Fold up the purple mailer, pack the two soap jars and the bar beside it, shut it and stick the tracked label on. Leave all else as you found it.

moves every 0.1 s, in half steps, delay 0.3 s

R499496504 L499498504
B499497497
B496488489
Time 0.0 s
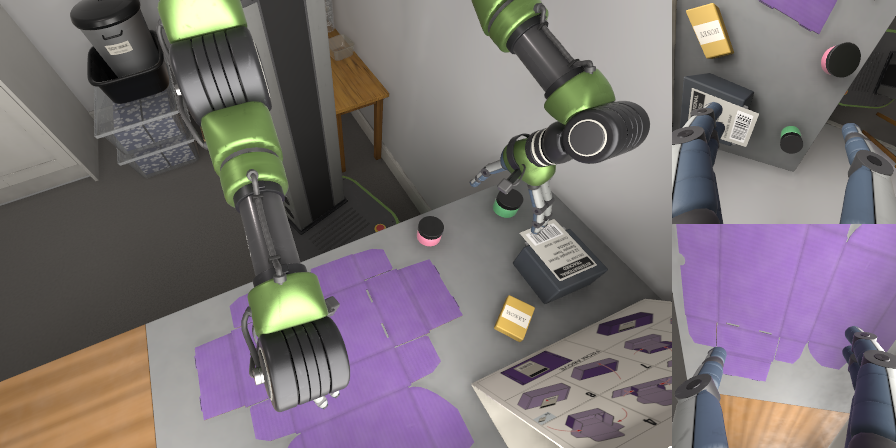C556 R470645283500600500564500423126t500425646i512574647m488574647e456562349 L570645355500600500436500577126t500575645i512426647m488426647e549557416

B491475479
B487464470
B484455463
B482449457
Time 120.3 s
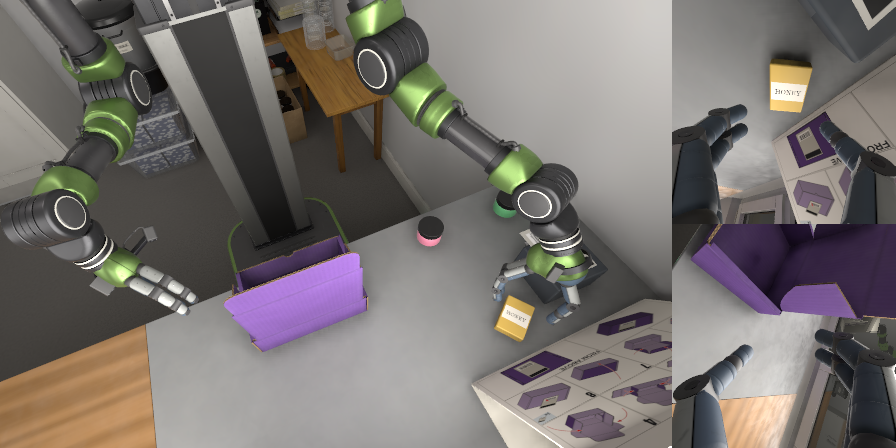C556 R416642307570564468558423473068t500457645i512542647m488542646e377601405 L574669310482595473583500445081t500549646i512452647m488452647e514588396

L497548501510500491500
L497532501507500494500
L497518501
L497506503503500499500
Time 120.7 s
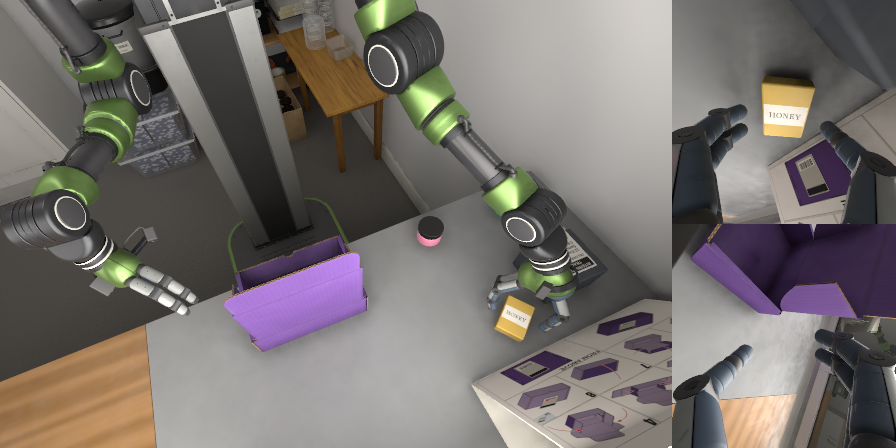C556 R416642307570564468558423473068t500457645i512542647m488542646e377601405 L574680310487597481583500445081t500549646i512452647m488452647e518582388

hold
Lt500497500i500504500m500503500
Lt500496500m500504500
L499498502i500505500m500504500
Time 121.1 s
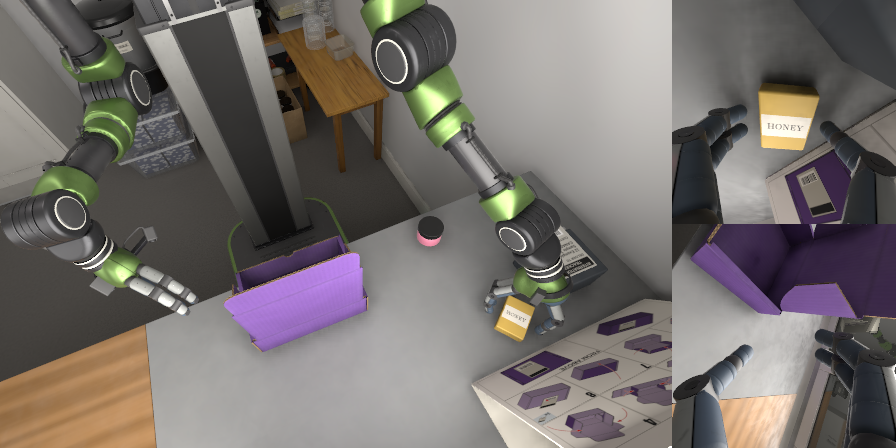C556 R416642307570564468558423473068t500457645i512542647m488542646e377601406 L574683310488598482583500445081t500549646i512452647m488452647e520579385

Lt500496500i500505500m500504500
Lt500496500i500505500m500505500
Lt500496500i500505500
Lt500495500i500505500m500505500
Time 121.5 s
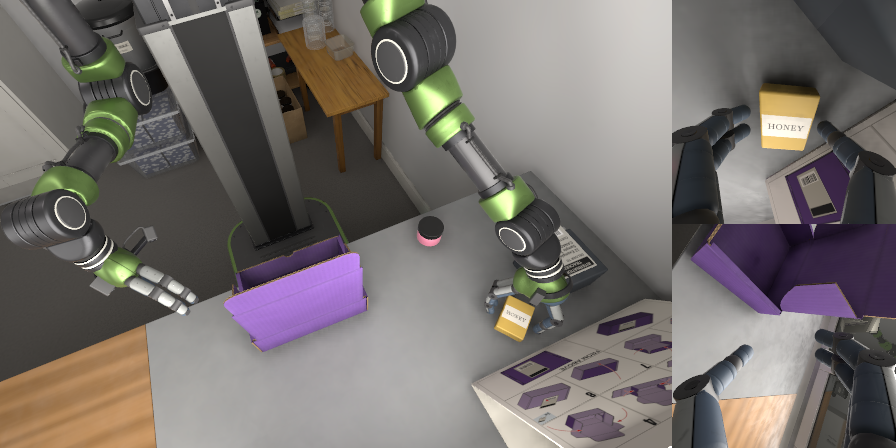C556 R416642307570564468558423473068t500457645i512542647m488542646e377601406 L574683310488598483583500445073t500546646i512456647m488455647e520579385

Lt500496500i500505500m500505500
Lt500495500i500505500m500505500
Lt500495500i500505500m500505500
Lt500495500i500505500m500505500
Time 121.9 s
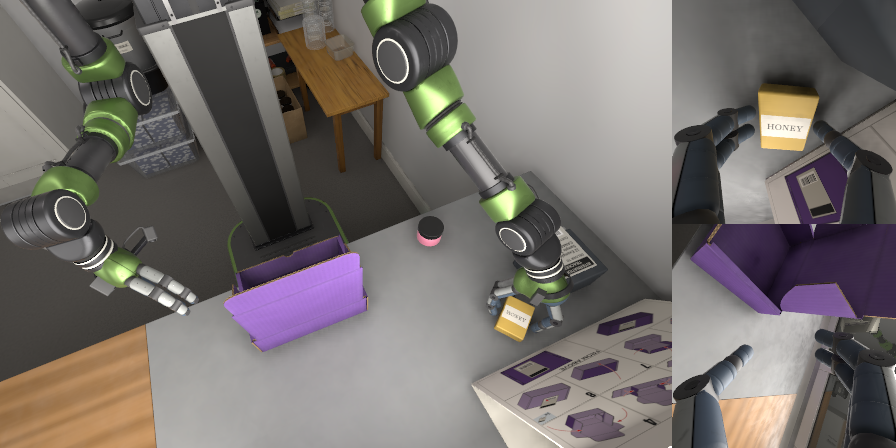C556 R416642307570564468558423473068t500457645i512542647m488542646e377601406 L574683310488598483583500445061t500540646i512463647m488461647e521578384

Lt500495500i500505500m500505500
Lt500500499i500501500m500505500
Lt500497499i500503499m500502499
Lt500490498i500507499m500506499
